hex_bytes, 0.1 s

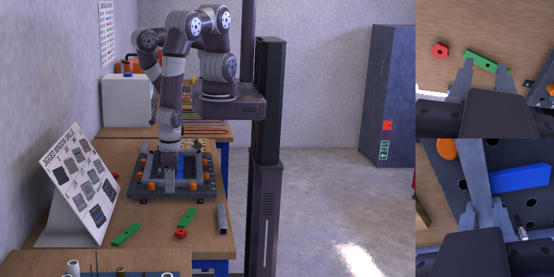R -138 628 1855, 0 100 0, 5 0 -100, 25. L -109 566 1337, 0 100 0, -4 0 100, 35. Base. Camera 692, 0 29 96, 100 -2 0

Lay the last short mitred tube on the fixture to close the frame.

7FF802828800800800FFF800800800800800800A18800800800
